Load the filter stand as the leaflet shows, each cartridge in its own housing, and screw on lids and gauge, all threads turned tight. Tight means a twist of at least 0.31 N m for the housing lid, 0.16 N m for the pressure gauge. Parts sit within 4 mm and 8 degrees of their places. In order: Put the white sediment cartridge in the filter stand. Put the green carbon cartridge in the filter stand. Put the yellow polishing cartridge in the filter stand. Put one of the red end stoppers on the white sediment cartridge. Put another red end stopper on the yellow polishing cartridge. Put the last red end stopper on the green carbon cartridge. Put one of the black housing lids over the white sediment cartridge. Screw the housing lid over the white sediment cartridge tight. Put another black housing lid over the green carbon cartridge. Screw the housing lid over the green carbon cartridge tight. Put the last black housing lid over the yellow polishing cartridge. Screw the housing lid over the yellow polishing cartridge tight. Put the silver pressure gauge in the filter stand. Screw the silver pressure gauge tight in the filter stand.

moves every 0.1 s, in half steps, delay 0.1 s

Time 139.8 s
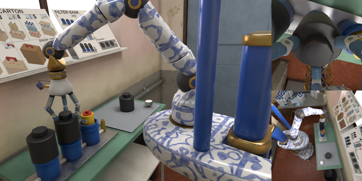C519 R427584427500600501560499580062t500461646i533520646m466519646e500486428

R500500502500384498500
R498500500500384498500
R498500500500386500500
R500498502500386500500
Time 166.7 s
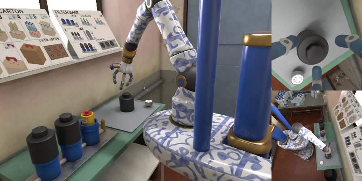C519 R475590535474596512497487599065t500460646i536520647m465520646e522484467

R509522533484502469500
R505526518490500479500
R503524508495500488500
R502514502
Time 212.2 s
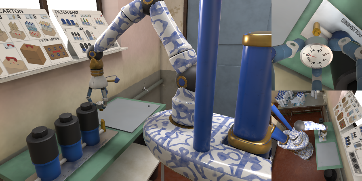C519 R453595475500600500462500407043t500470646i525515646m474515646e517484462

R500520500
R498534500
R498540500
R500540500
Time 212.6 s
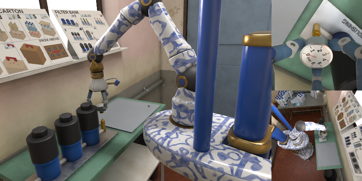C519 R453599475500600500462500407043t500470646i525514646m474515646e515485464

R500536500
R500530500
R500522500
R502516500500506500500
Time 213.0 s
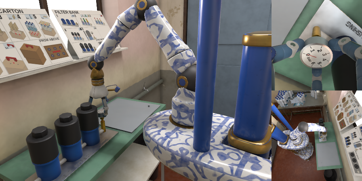C519 R452607475500600500462500407043t500470646i525514646m474515646e511489466

R500510500500520500500
R500506500500532500500
R500504500500538500500
R500504500500538500500
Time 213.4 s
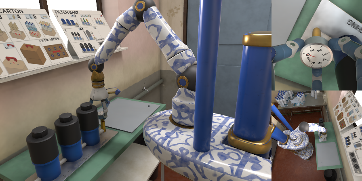C519 R453609475500600500450500413043t500470646i526514646m475515646e510489466

R500504498500538500500
R500502498500532500500
R500502498500518500500i476486488m522485488
hold
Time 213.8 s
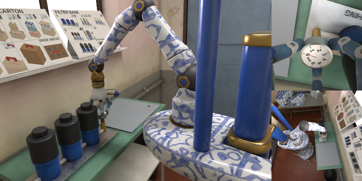C519 R453609475500600500429500429043t500470646i526514646m475515646e509489464

hold
R500500500
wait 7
R500502500500502500500t500516494i481488491m518488491
R500504498t500506498i492495497m507495497
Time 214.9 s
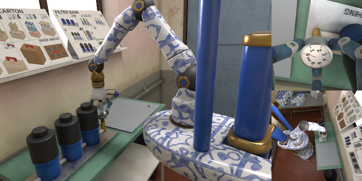C519 R453609475500600500428500431043t500470646i525514646m474515646e509489463

Rt500499500i500500501m500500501
Rt500499500i501501500m499501500
Rt500499500i502501500m499501500
R500502500498498498500t500499500i502501500m499501500
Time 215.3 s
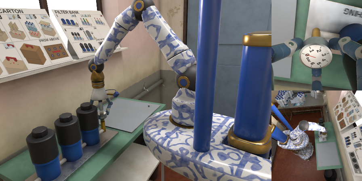C519 R453609475500600500427500432047t500467646i527515647m472516646e509489463

R500502502491480493500t500496500i505503500m496502500
R498502504483458489500t500494500i506504500m495503500
R498502504479450486500
R498502502479450484500t500498500
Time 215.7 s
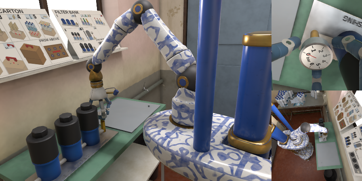C519 R452610475507599492442497418058t500462646i532518647m468518646e508492468

R498502502479450484500
R498502502479450484500
R498504502479452484500
R496504502479454484500
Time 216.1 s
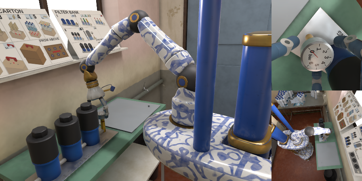C519 R452610475521596483471489405061t500461646i533519647m467519646e504501476

R498502500487472491500
R500500500496490498500
hold
R500500500
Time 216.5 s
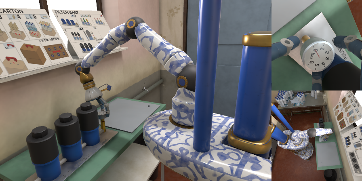C519 R452610475531593479492481402061t500461646i533519647m467519646e500507479

hold
hold
R500498500500502498500t500505500i496498500m504498500
hold
R500498498t500505500i496498500
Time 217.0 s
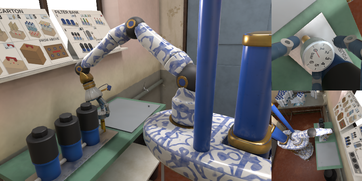C519 R452610475531593479491481402059t500462646i533519647m468519646e500507479

R500496498t500505500i496498500m503498500
Rt500502500i496498500m503498500
Rt500499500i496498500m503498501
Ri500500499m503498501
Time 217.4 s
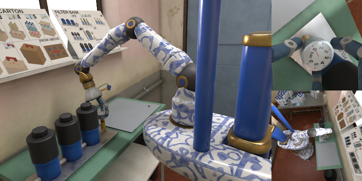C519 R452610475532593479491481402050t500466647i528516647m472516646e500507479

R500500500500506502500t500505499i496498499m503498499
R502500502500544502500t500512496i487493495m511494495
R504500504500586500500t500518494i479488491m519489491
R506500504500608500500t500519493i477487489m520488490
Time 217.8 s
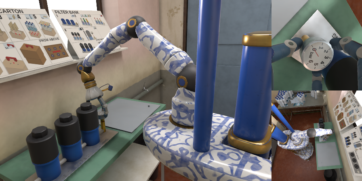C519 R452610475526593473470481407046t500467646i527516646m474515646e501506480

R506498502500612502500i478487490
R506498500498612502500
R506498500498612502500
R506498498498610500500i480487491m520488491
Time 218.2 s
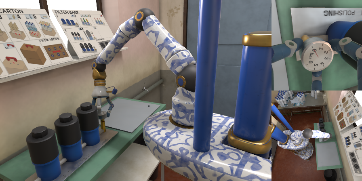C519 R452610475501593463415481450045t500468646i525516646m474515646e511499480

R506496496498610500500
R506496496500610502500
R504496494500612502500
R505496492498612502500
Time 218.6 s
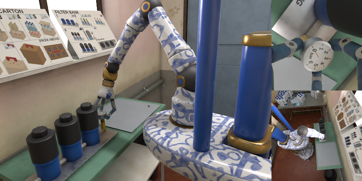C519 R452610475471593477409481538045t500468646i525516646m474515646e518490473

R503496492498610502500
R501496492500602502500
R499496492500594500500
R499494492500568502500
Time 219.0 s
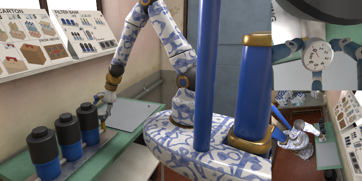C519 R453610475463593504464482591045t500468646i526516646m474516646e517483460

R498494494502532502500
Rt500517494i480485489m521487490
hold
Rt500516495i480486490m520487491
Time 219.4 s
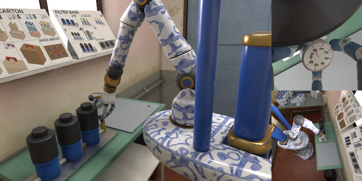C519 R453610475465593512486482597045t500468646i525516646m474516646e512482449

Rt500508498i490493496m510494497
R500496498500500502500t500500499i500501500m500500501
R500498498t500499500i501501500m499501500
R500500500500498500500t500499500i501501500
R502500502500472498500t500498500i501500499m499501499
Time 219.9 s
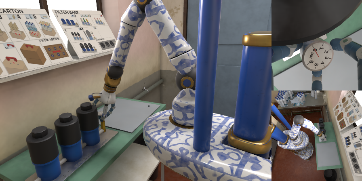C519 R453610475465593512486482597049t500467646i527518647m472517647e512482450

R502496504500434500500t500497500i502501500m498501500
R501492508500408500500t500496500i506502500m495502500
R501486510500396500500i506502500
R499488508500390500500i504501500m497501500e521524566
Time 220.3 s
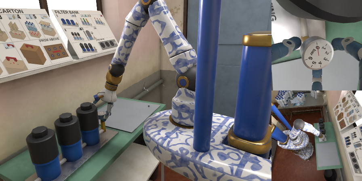C519 R453609475463593498448481584055t500464646i530519647m470518646e518483461

R499492510498388500500
R499496508498388498500
R498498506498388498500
R494500500498388500500
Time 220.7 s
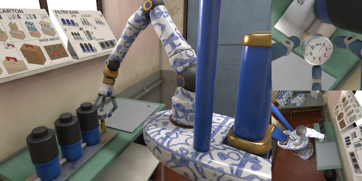C519 R453607476476593471404481519060t500462646i533520647m467519646e519489474

R492504497500388500500
R493506493500390498500
R491508491500390498500
R491508491502390498500
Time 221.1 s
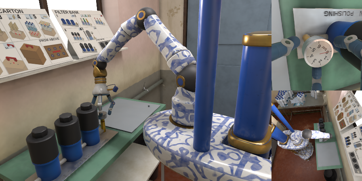C519 R453607476505593462421481441060t500462646i533520647m467519646e511500481

R493510491502390498500
R495510492502406498500
R498506496500450500500
R500500498500484500500
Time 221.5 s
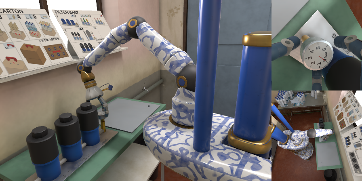C519 R452610475530593477485481403060t500462646i533520647m467519646e501507480

hold
hold
hold
R500500498500502500500t500501500i499499500m501499500
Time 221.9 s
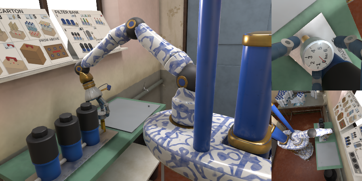C519 R452610475532593479492481402060t500462646i533520647m467519646e500508480

R500500498502504500500t500504500i496497500m504498500
R500500500500502500500
Rt500504500i496497500m504498500
Rt500504500i495497500m504498500
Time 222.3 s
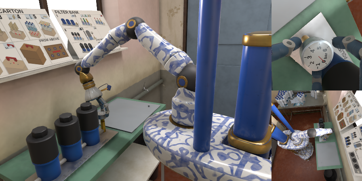C519 R452610475531593479490482402056t500464646i531518647m469518646e500508480

R500500498t500499500m504498500
Ri498499500m504498500
R500500500500506500500t500503499i496498498m503498499
R502500502500544500500t500512497i488493495m510494496
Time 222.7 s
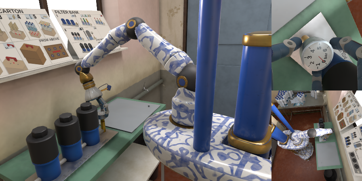C519 R452610475531593479491481402049t500465646i528516647m473516647e500508480

R504500504500586502500t500518494i480489491m518489492
R506500504500608502500t500519494i478488490m520488491
R506500502500612500500
R506498502498610500500m519487491
